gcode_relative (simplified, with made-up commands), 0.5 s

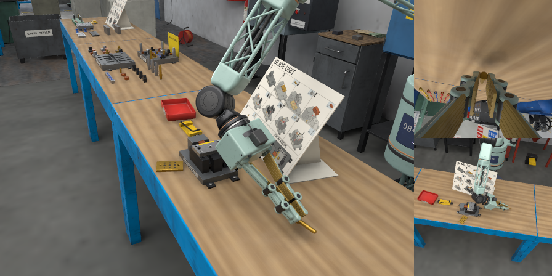R 849 182 55, -22 80 -56, -96 -27 0, 14. Camera 1316 642 580, -40 -79 -47, -90 44 1

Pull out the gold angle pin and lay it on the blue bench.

G91 G1 X-2.2 Y7.0 Z-22.9 A0.2 B0.0 C-0.3 S0.0
